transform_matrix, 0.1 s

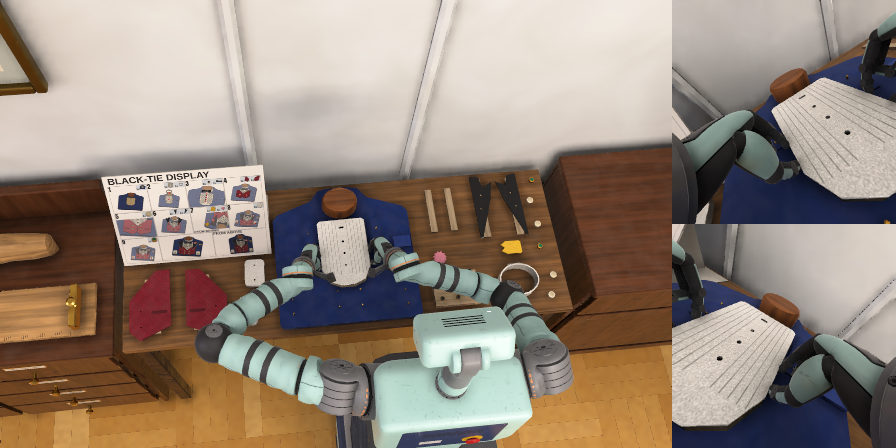R 468 92 908, 2 32 -95, 100 -1 2, 10, tips 10 24 104, 12 57 105, 6 36 61. L 465 240 908, 3 -32 -95, -100 -2 -3, 11, tips 11 -23 103, 12 -57 105, 6 -36 60. Base. Camera -234 323 2761, 40 -7 -91, -10 -99 3
right matrix: 0.000 1.000 0.024 0.468 0.947 -0.007 0.322 0.092 0.322 0.023 -0.946 0.908; gripper: 0.010; thumb: 0.010 0.024 0.104; index: 0.012 0.057 0.105; middle: 0.006 0.036 0.061
left matrix: 0.010 -0.999 0.034 0.465 -0.947 -0.020 -0.322 0.240 0.322 -0.029 -0.946 0.908; gripper: 0.011; thumb: 0.011 -0.023 0.103; index: 0.012 -0.057 0.105; middle: 0.006 -0.036 0.060
base: 0.000 0.000 0.000

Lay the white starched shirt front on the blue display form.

right matrix: -0.006 1.000 0.021 0.467 0.945 -0.001 0.328 0.096 0.328 0.022 -0.944 0.907; gripper: 0.015; thumb: 0.012 0.020 0.104; index: 0.013 0.059 0.105
left matrix: 0.006 -0.999 0.032 0.464 -0.946 -0.016 -0.323 0.237 0.323 -0.029 -0.946 0.907; gripper: 0.016; thumb: 0.013 -0.019 0.104; index: 0.013 -0.059 0.105; middle: 0.005 -0.036 0.060
